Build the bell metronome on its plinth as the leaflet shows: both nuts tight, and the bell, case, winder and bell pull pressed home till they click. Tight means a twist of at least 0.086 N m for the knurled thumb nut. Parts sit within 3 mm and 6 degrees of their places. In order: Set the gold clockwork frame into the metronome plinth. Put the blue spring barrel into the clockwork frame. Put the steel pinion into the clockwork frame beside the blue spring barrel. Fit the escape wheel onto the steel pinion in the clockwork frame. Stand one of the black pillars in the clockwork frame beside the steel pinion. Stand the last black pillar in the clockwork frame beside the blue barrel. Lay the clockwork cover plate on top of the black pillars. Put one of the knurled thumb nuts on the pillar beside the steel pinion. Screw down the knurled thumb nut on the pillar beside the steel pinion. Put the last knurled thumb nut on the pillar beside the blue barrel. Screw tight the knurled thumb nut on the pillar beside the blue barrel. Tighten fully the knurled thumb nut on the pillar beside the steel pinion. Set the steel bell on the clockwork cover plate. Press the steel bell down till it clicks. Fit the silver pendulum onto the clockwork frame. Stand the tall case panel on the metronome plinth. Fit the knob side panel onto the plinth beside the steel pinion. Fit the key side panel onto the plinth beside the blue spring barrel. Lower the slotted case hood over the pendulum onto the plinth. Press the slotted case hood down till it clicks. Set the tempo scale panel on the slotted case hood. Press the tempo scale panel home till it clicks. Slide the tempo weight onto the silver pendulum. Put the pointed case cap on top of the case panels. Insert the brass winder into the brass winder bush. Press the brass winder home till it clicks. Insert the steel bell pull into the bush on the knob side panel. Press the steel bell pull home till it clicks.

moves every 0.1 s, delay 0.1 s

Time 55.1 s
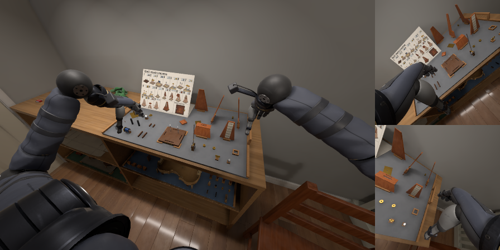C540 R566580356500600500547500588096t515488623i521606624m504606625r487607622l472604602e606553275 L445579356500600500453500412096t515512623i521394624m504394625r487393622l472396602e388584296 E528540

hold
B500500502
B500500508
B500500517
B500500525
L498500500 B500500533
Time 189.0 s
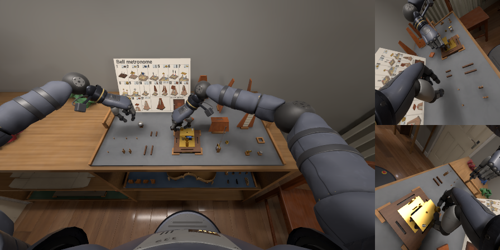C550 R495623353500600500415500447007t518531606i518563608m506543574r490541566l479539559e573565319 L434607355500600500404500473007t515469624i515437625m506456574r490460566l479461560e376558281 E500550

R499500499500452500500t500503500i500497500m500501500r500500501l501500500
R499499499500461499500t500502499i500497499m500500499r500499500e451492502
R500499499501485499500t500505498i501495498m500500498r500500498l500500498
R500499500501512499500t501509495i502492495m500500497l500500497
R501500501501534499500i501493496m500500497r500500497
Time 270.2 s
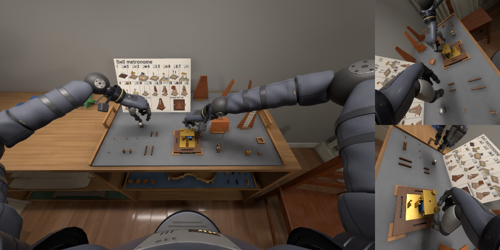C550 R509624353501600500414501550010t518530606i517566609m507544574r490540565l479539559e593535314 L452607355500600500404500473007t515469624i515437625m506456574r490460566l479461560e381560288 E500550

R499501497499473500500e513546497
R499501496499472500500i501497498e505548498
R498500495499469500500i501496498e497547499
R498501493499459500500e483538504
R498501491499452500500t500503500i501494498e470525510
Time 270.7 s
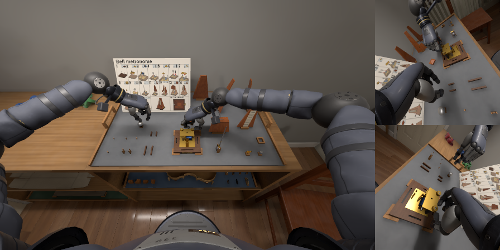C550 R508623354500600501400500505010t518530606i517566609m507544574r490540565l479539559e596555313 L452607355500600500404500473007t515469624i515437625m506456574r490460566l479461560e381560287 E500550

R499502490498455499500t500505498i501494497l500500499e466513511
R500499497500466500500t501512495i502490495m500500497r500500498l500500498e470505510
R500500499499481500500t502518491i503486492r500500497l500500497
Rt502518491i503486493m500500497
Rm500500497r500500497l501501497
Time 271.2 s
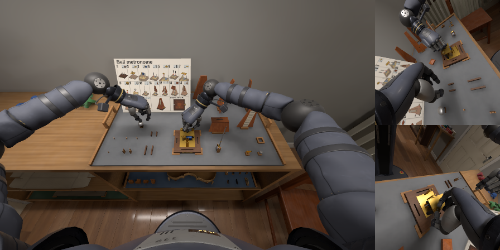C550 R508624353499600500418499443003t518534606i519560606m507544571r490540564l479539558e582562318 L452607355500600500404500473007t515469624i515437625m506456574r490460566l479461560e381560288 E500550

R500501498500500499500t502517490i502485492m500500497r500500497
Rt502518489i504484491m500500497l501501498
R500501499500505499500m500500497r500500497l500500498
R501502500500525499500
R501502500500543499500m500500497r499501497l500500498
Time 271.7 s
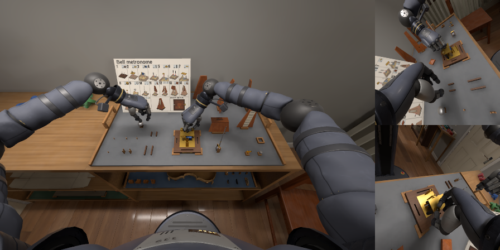C550 R508624353500600500417500444003t518534607i518559607m507544567r491540560l479540554e583562318 L452607355500600500404500473007t515469624i515437625m506456574r490460566l479461560e381560288 E500550

R501502500500547500500e535485488
R501502500500543500500
R501502500499539500500m500501498r500501499l500501499e516473495
R501502500499535500500
R501502500500532500500e505481498 Le500500500
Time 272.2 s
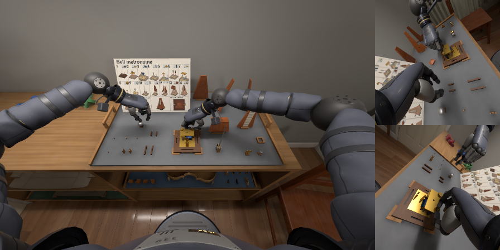C550 R508624353500600500403500522003t517534606i518559607m507544563r490541557l479541552e598550313 L452607355500600500404500473007t515469624i515437625m506456574r490460566l479461560e381560288 E500550

R501502499500530500500r500501499l500501499e505499497 Le500501500
R501501500500523500500
hold
hold
R500501500500501499500
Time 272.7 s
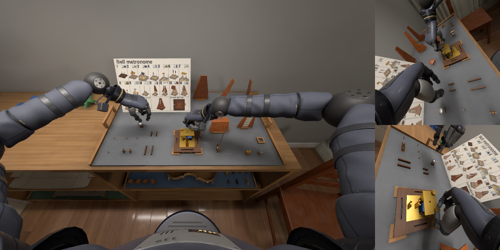C550 R508623353499600500417500556003t516534606i518559607m507545563r490542556l478542551e600550312 L452607355500600500404500473007t515469624i515437625m506456574r490460566l479461560e381560288 E500550

hold
hold
R500502500500503500500e501507499
R500502499499516500500e504523496
R500502499499531499500e501539495
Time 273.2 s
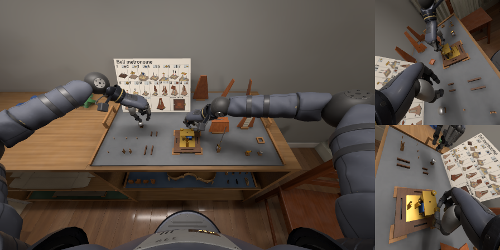C550 R508624353500600500418500557003t516534607i518559607m507545563r490542556l478542551e600551312 L452607355500600500404500473007t515469624i515437625m506456574r490460566l479461560e381561288 E500550

R501502499500541499500e492544497
R501502499500549500500
R501502499501548500500
R500501499501529500500
R500501500500511500500
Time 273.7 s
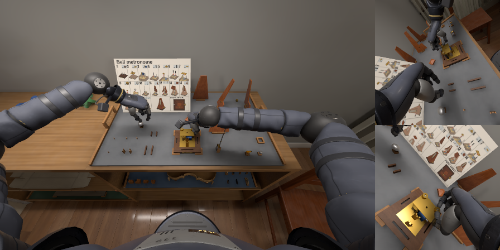C550 R509624353499600500476500597003t516534606i518559607m507545563r490542556l478542551e595568312 L452607355500600500404500473007t515469624i515437625m506456574r490460566l479461560e381561288 E500550

hold
hold
R500502500499523499500
R500502499499546499500e462514511
R500501499500556499500
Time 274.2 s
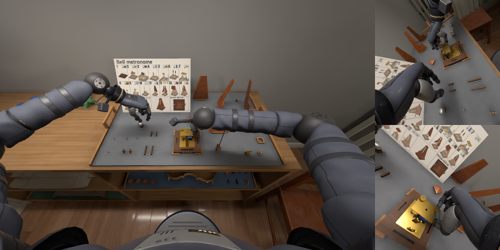C550 R509624353499600500497500600003t515534607i518559607m507545563r490542556l478542551e590570313 L452607355500600500404500473007t515469624i515437625m506456574r490460566l479461560e381561288 E500550

R500501498500553499500e453512509
R500501498500534499500t508519488r499501500
hold
R499501500500503500500
hold
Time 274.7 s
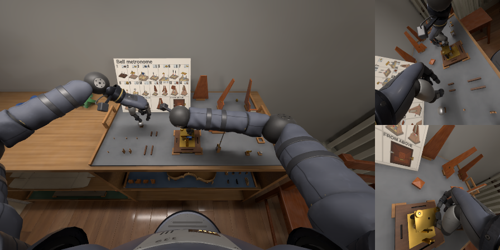C550 R509623352500600500562500579003t513534606i518559607m507545563r490543556l478542551e573575317 L452606355500600500404500473007t515469624i515437625m506456574r490460566l479461560e381560288 E500550

hold
Rt506514492i502488493
Rt502505498i501496498
Rt500499500i500501500
Rt500497500i500502500
Rt500496501i499503500
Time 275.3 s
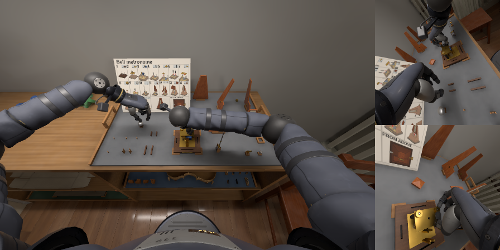C550 R509623352500600500562500578003t513534606i518559607m507545563r489543556l478542551e572575317 L452606355500600500404500473007t515469624i515437625m506456574r490460566l479461560e381560288 E500550

Rt501497500
hold
Rt502499500i500501501m500499503r500499502l500499502
Ri500501501m500499506r501497504l500499503
Rt503499500m500500507r500498506l501498506
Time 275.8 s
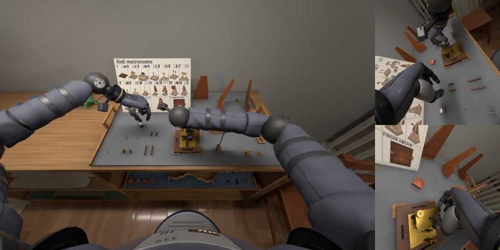C550 R509624352500600500562500578008t514530606i518563607m507544564r490542557l478541552e572575316 L452607355500600500404500473007t515469624i515437625m506456574r490460566l479461560e381560288 E500550

Ri500501500m500500506r500499504l500499504
Rt502500500m500500506r500500502l500500503
Rr500500502l500500502
hold
Rr500500502
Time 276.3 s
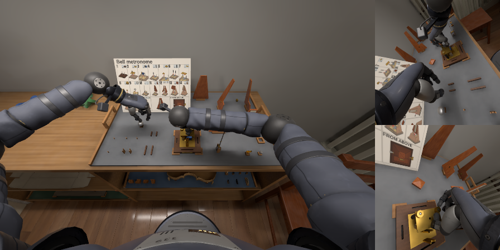C550 R509624352500600500562500578009t517530606i518564608m507544574r490540563l478540557e572575316 L452607355500600500404500473007t515469624i515437625m506456574r490460566l479461560e381560288 E500550

R500500500500493500500r500500502l501500501
R501500501500482500500r500500502l501500501e516490500
R502500501500469500500r500500502
R501500501500458500500l500499501
R501500501500453500500e541485491
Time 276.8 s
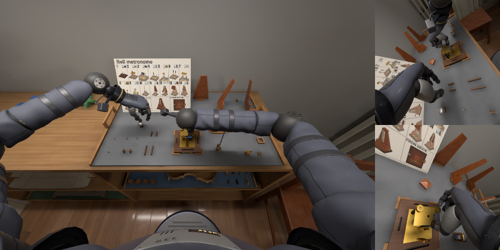C550 R509624352500600500533500594009t517530606i518564608m507544574r490540566l479540559e579572316 L452607355500600500404500473007t515469624i515437625m506456574r490460566l479461560e381560288 E500550

R500499501500451500500
R500499501500450501500
R499500501499450501500e532484488
R500499501500453501500
R500499501500458501500e513477497
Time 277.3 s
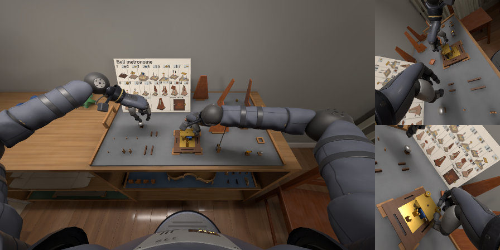C550 R509624353501600499446501584009t517530606i518564608m507544574r490540566l478539559e598565311 L452607355500600500404500473007t515469624i515437625m506456574r490460566l479461560e381561288 E500550

R499500501500462501500t500502500i500498500
R499499502500466501500t500503499i500497499
R499499501500470501500t501510496i501491496m500500498r500500498l501501498
R499499501500480501500t502517492i503486492m500500497r500500497
R499499500500491501500t502518491i503486492l501501497
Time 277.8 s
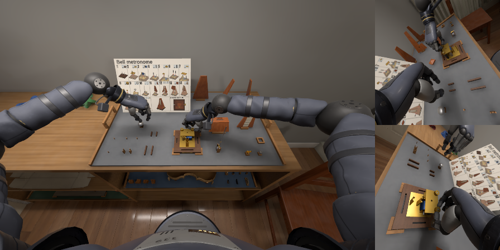C550 R508624353500600500407500537004t518533606i518560606m507544573r490540565l479539559e601557311 L452607355500600500404500473007t515469624i515437625m506456574r490460566l479461560e381561288 E500550

R499499500t501516492i502487494m500500497r500500497
Rt501517491i502486492m500500497r500500497l500500498
Rt502518490i504484491m500500497l500500498
R499500500500501500500t502518489m500500497r500500497l500500498
R499501499499512499500i502484490m500500497l500501498
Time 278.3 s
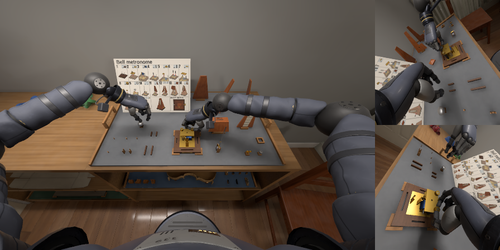C550 R508624353499600500406499533003t518534606i519560607m507544568r490540561l479540555e600558311 L452607355500600500404500473007t515469624i515437625m506456574r490460566l479461560e381561288 E500550

R500501500499525499500e503508497
R501501500500534499500m500500497r500501497l500501498e503523494
R501501500500539499500
R501501500500542500500
R501501500501543500500m500501498r500501499l500501498
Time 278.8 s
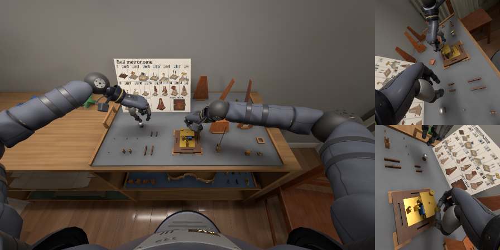C550 R509624353500600499435501576003t514534606i518560607m507544564r490541557l478541552e601564309 L452607355500600500404500473007t515469624i515437625m506456574r490460566l479461560e381561288 E500550

R500500499501538500500
R500500500501523499500
R499500500t507518489r499501499
hold
R499500500500500500500
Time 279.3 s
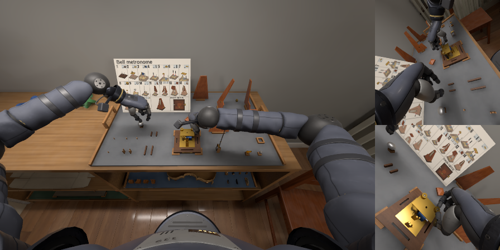C550 R509624353500600500473500596003t513534606i518559607m507545562r490542556l478542551e595570311 L452607355500600500404500473007t515469624i515437625m506456574r490460566l479461560e381561288 E500550

R499500500500507500500
R499501499500527500500e478507508
R498501499500546500500
R497501498500555500500
R496500498500549499500t509518488i503486491r500501500e453516509
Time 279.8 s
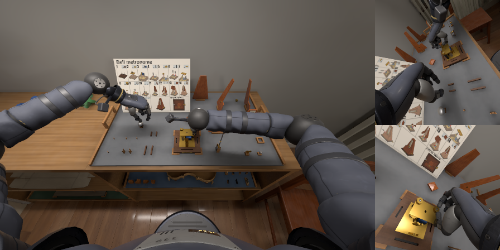C550 R510624352499600500529500596002t512535606i518558606m507545562r489542556l478542550e583575314 L452607355500600500404500473007t515469624i515437625m506456574r490460566l479461560e381561288 E500550

R496500499500529499500e470506506
hold
R494499501 L499500500
hold
Rt507511494i501491495
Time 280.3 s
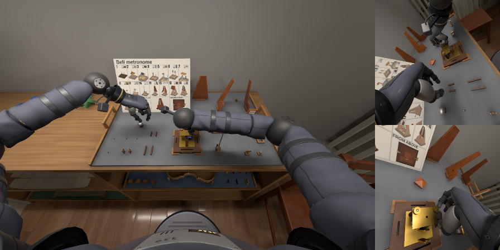C550 R509624352500600500553500585000t512537605i519558606m507545562r490543556l478542550e575576316 L451606355500600500404500473007t515469624i515437625m506456574r490460566l479461560e380561288 E500550

Rt502502499i500498499
Rt500499500i500501500
Rt500497501i500503500
R496499501t501495501i500504500
Rt501495500i500503500
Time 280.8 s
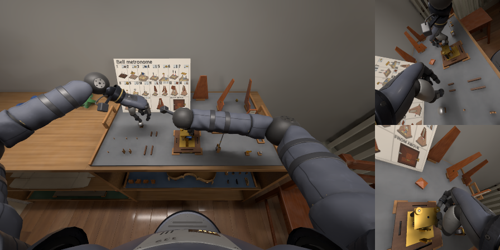C550 R509624352499600500552500585003t511535606i519560606m507545562r490543556l478542550e576576315 L452607355500600500404500473007t515469624i515437625m506456574r490460566l479461560e381560288 E500550

R500500500t501496500i500502500
hold
R500497499t503499500i500501500m500499505r500500503l500499501 L501500500
R499489500t504499500i499502501m500498507r500499504l501498505
R497483500500497500500t504499500m499499509r501496505l500498504e501483506
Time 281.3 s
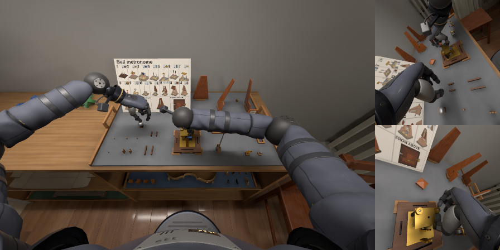C550 R509623352500600500552500585009t513530606i519563606m507544565r490543557l478542551e575576316 L452607355500600500404500473007t515469624i515437625m506456574r490460566l479461560e381561288 E500550

R495487500500487500500t503499501r500498506l501498506e508477506
R494494500500478500500m500500505r500500504l500500503e514482502
R493498501500474500500m500500502r500501503l500500503
R491500500500473500500t501500500m500500502r500500502l500500502
R490500500500473500500e515499496
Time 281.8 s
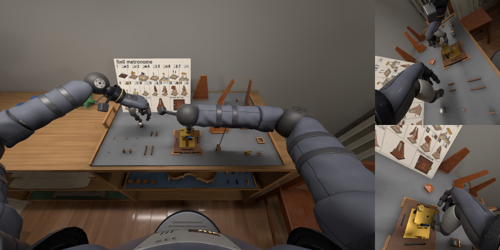C550 R505618352500600500522500598010t517529607i518565607m506543573r490541564l478540558e580568317 L452607355500600500404500473007t515469624i515437625m506456574r490460566l479461560e381561288 E500550

R490500501500473500500r500500502l501500501e515501495
R490500501500473501500r500500501l501500501e514497496
R491499501500473501500e514496496
R491499500500473500500e512495497
R491500500499473500500e511495497
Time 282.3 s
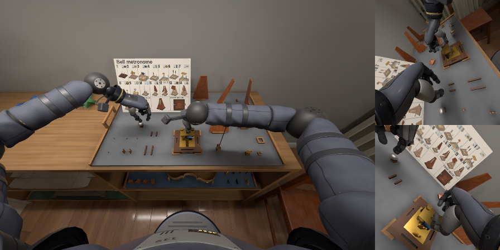C550 R500618353500600500472500596010t517529606i518565607m506543574r490541566l479539559e587567315 L452607355500600500404500473007t515469624i515437625m506456574r490460566l479461560e381561288 E500550

R491501501499473501500e508494498
R492502501500476501500
R494505500501483500500
R496509500500491500500
R498512500
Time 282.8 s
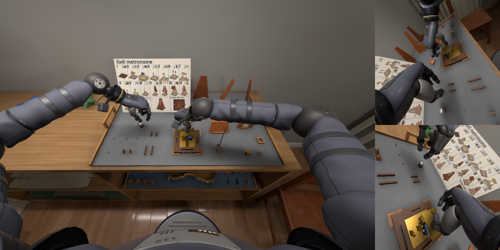C550 R496620353500600500436500577010t517529606i518565607m506543574r490541566l479539559e590565315 L452607355500600500404500473007t515469624i515437625m506456574r490460566l479461560e381561288 E500550

R500512500500499500500
R500507500
hold
hold
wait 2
R500500500500490501500t500501500
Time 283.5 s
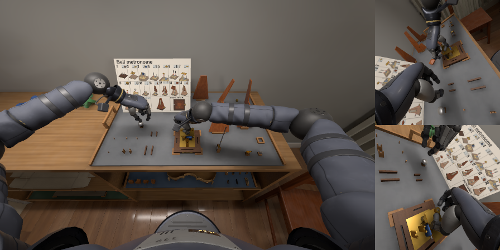C550 R496624353500600500435500576010t517529606i518565607m506543574r490541566l479539559e590567314 L452607355500600500404500473007t515469624i515437625m506456574r490460566l479461560e381561288 E500550

R500500500500481501500t500504499i500496499m500500499r500500499l500500499
R500500501500477500500i500499500m500501500r500499500l500499500
R500500501500478500500t501508497i501493497m500500499r500500498l500500499
R500499501500486500500t502514494i503487494m500500497r500500497l500500497
Rt502518491i503483491l501500497
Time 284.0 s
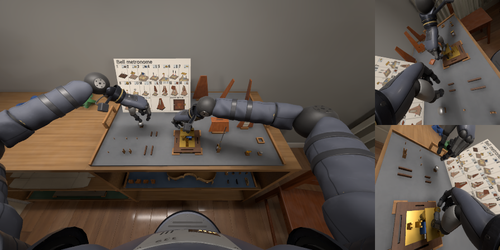C550 R495624353500600500414500551004t518533605i518561606m506543573r490540565l479539559e591564314 L452607355500600500404500473007t515469624i515437625m506456574r490460566l479461560e381561288 E500550

Rm500500497r500500497l501501497
Rt500518489i501485491m500500497r500500497l501501498
R498500499t500519489i499484490m500500497l501501498
R498500499500502500500m500500497r500500497l500500498
R499501500500517500500m500500497l500500498e498512498
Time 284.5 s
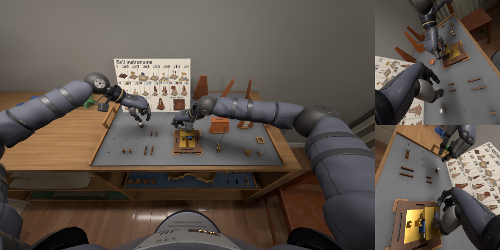C550 R495624353500600500413500550002t518534606i520560607m506543568r490540561l479540555e591564314 L452607355500600500404500473007t515469624i515437625m506456574r490460566l479461560e381561288 E500550

R500501500499534500500
R501501500500543500500m500500497r500501498l500501498
R501501501500545500500
R501501500500545500500
R501500500501542499500t507519488m500501499r499501499l500501499
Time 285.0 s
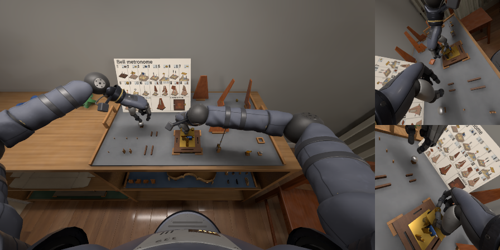C550 R496624353499600499460500591002t514534606i519560607m506543564r490541557l479541552e587571314 L452607355500600500404500473007t515469624i515437625m506456574r490460566l479461560e381561288 E500550

R501500500501527499500
hold
Rm500501499r500501499
hold
R501500501500505500500
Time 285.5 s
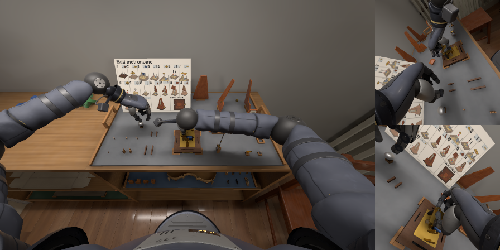C550 R496624352500600500489500599003t513534606i519560607m506545563r490542556l478542551e579575315 L452607355500600500404500473007t515469624i515437625m506456574r490460566l479461560e381561288 E500550

R502501500499524500500e480504503
R502501499499544500500
R501501499500554500500e451511503
R501501498500553499500t510519487e453498505
R502500497500534499500
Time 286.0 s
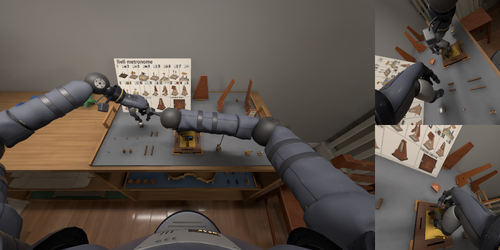C550 R496624352499600500557500582003t514534606i520560607m506545562r490542556l478542551e561577317 L452607355500600500404500473007t515469624i515437625m506456574r490460566l479461560e382560288 E500550

R503500497500513499500
hold
Rt506518489
Rt505514492i501488493
Rt502505498i500496498
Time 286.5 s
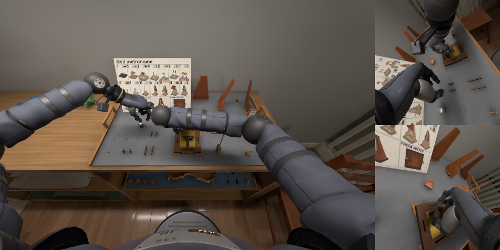C550 R495624352500600500566500575003t517535606i520560607m506545562r490542556l478542551e558577317 L452607355500600500404500473007t515469624i515437625m506456574r490460566l479461560e382560288 E500550

Rt500499500i500501500
Rt500497500i500502500
Rt500496500i500504500
Rt499496500i500504500
Rm500500501r500500501
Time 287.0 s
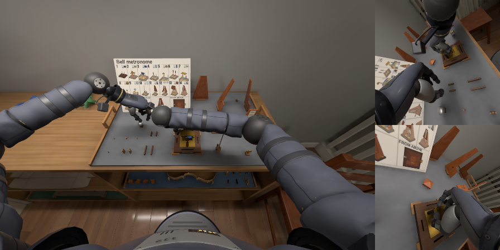C550 R496624352500600500566500575007t517531606i519562607m506545562r490542556l478542551e558577317 L452606355500600500404500473007t515469624i515437625m506456574r490460566l479461560e381561288 E500550

Rt500498500i499502500m500499505r500498503l500499501
R499498500i499501501m500499506r500498506l501498505e500494502 L497502502500498500500t500504500i500496500
R502489500500497500500t501499500i498501501m500500506r500499504l500498504e505485505 L490511510500490500500t500512500i500488500
R507480501500493500500m500500506r500500503l500500504e513475508 L482521519500482500500i500489500
R514479502500485500500m500500505r500500502l500499504e529468508 L478527524500478500500
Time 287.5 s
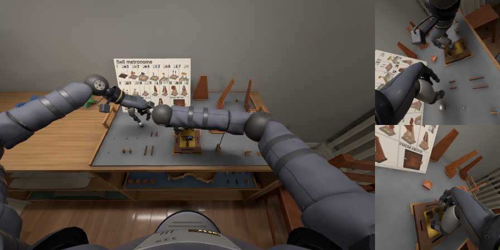C550 R496621352500600500564500577011t517529606i518565608m506544569r490541561l478540555e559574318 L449610358500600500407500464017t515475625i515431626m506456574r490460566l479461560e381561288 E500550

R522481502500477500500m500499504l501499504e543469504 L478528525500477500500
R527483502499473500500m500500502r500500502e550475498 L478527525500476500500
R528483502499472501500r500500502e552482492 L480525523501478500500
R527483502500472501500m500500501r500500502e552488487 L488516514501486501500
R526483502500472500500r500500502e548491484 L496505505
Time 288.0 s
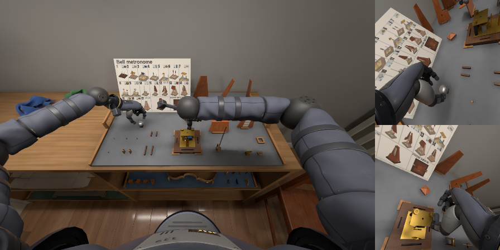C550 R510610353500600500520500598011t517529606i517566608m506544574r490540565l479539559e586559317 L437624371500600500429500429025t515481624i515426625m506456574r490460566l479461560e381565287 E500550

R526483502500472500500 L500500501
R526483502500472500500
R526483502500472500500
R526484502499472500500
R527484503499472500500
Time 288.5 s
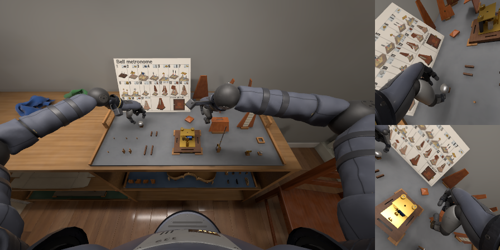C550 R522602354500600500473500596011t517529606i517566608m506543574r490540566l479539559e605555308 L437624371500600500430500429025t515481624i515426625m506456574r490460566l479461560e381565287 E500550

R527484503500472500500
R527484502500472500500
R525483502500473500500e518490482
R520486502500478501500
R515490501500484501500
